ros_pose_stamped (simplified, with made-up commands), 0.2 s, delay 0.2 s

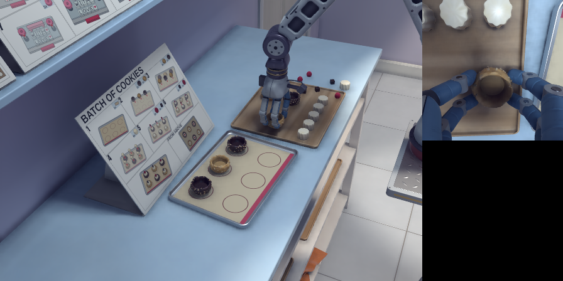R 756 89 903, 0 1 -100, 1 100 1, 38, tips 19 -27 146, 18 27 146, -18 27 146, -18 -27 146. Camera 328 1240 1743, 39 -69 -60, -88 -46 -5
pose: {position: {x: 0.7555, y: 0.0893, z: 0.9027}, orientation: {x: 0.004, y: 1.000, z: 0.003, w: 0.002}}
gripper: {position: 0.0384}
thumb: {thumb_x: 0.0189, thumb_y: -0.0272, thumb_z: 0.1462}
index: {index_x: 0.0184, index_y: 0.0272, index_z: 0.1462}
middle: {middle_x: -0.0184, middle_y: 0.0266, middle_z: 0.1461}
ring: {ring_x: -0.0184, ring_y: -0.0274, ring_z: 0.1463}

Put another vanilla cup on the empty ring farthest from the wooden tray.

pose: {position: {x: 0.7510, y: 0.1408, z: 0.9652}, orientation: {x: 0.004, y: 1.000, z: 0.003, w: 0.002}}
gripper: {position: 0.0235}
thumb: {thumb_x: 0.0188, thumb_y: -0.0199, thumb_z: 0.1444}
index: {index_x: 0.0184, index_y: 0.0157, index_z: 0.1435}
middle: {middle_x: -0.0184, middle_y: 0.0159, middle_z: 0.1434}
ring: {ring_x: -0.0184, ring_y: -0.0161, ring_z: 0.1435}
